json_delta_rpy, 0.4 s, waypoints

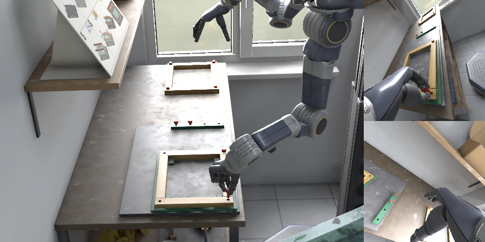R 432 -231 339, 0 0 -100, 100 0 0, 96, tips 15 -12 123, 21 106 124, 4 106 125, -13 107 122, -28 104 102. L 346 344 77, 0 0 -100, -56 83 0, 6, tips 15 -37 125, 24 -58 126, 6 -58 125, -10 -43 56, -22 -42 51. Base. Camera 285 1625 1049, 13 -86 -50, -99 -12 -5

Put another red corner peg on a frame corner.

{"right": {"position": {"x": 0.1, "y": 0.0, "z": 0.0}}, "left": {"position": {"x": -1.1, "y": -0.4, "z": -14.7}, "rotation": {"roll": 0.0, "pitch": 0.0, "yaw": -0.1}, "grip": 0.00, "thumb": {"thumb_x": 3.0, "thumb_y": -16.8, "thumb_z": -5.9}, "index": {"index_x": -2.3, "index_y": 11.0, "index_z": -3.9}, "middle": {"middle_x": -0.1, "middle_y": 6.8, "middle_z": -3.1}, "ring": {"ring_x": -0.2, "ring_y": 0.1, "ring_z": -0.5}, "little": {"little_x": 0.4, "little_y": 0.0, "little_z": 0.0}}, "base": {"forward": 0.0, "left": -0.1, "turn_left": 0.0}}
